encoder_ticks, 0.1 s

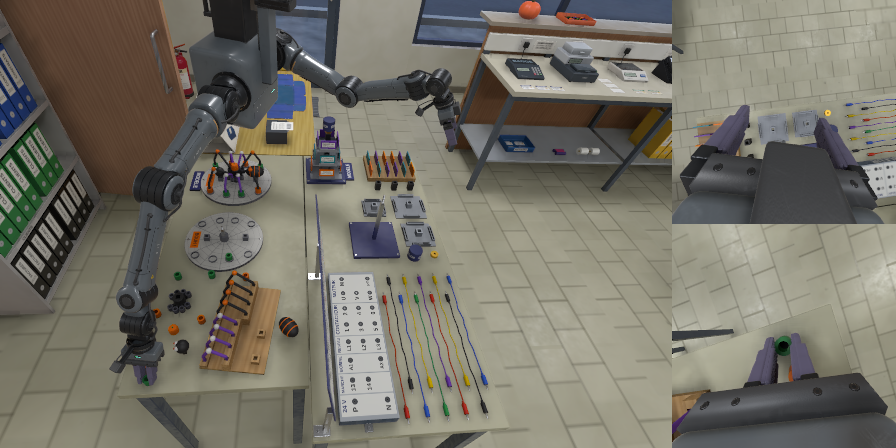R joints 4 86 -98 53 8 11 -6, 45 -880 24, 7 -37 -93, -99 -17 0, 22. L joints 68 -8 -16 52 -3 -92 21, 775 92 431, 50 6 -87, 4 -100 -5, 94. Torso joints 517. Base. Camera 581 -1140 1133, -11 68 -73, 97 24 8
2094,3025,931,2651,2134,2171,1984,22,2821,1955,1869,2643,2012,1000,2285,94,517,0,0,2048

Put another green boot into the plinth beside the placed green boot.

2097,3054,934,2691,2130,2162,1975,0,2821,1955,1869,2643,2012,1000,2285,94,517,0,0,2048
